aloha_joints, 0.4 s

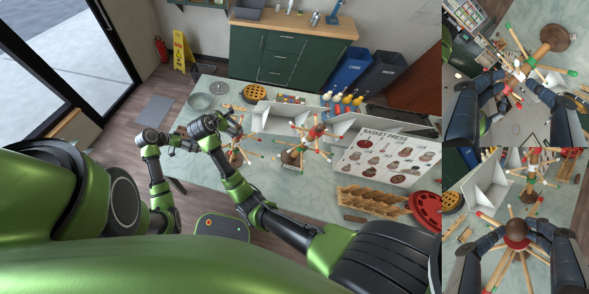R joints -50 22 105 -51 -90 164, 530 25 348, 35 -67 -65, -88 -47 1, 28, tips 0 -22 144, 12 23 146, -12 22 146. L joints 29 -5 120 45 -95 -130, 444 199 259, 11 -93 -35, 70 32 -63, 34, tips 0 26 145, 12 -25 147, -12 -25 147. Torso joints 729. Base. Camera 99 16 898, 49 10 -87, 20 -98 0
[0.513, -0.093, 2.094, 0.787, -1.653, -2.268, 0.27, 0.000, 0.026, 0.145, 0.012, -0.025, 0.147, -0.012, -0.025, 0.147, -0.868, 0.389, 1.830, -0.887, -1.569, 2.870, 0.22, 0.000, -0.022, 0.144, 0.012, 0.023, 0.146, -0.012, 0.022, 0.146, 0.729, 0.000, 0.000, 0.000]

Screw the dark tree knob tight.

[0.513, -0.093, 2.094, 0.787, -1.653, -2.269, 0.27, 0.000, 0.026, 0.145, 0.012, -0.025, 0.147, -0.012, -0.025, 0.147, -0.870, 0.389, 1.832, -0.890, -1.566, 2.874, 0.26, 0.000, -0.025, 0.145, 0.012, 0.027, 0.147, -0.012, 0.026, 0.146, 0.729, 0.000, 0.000, 0.000]
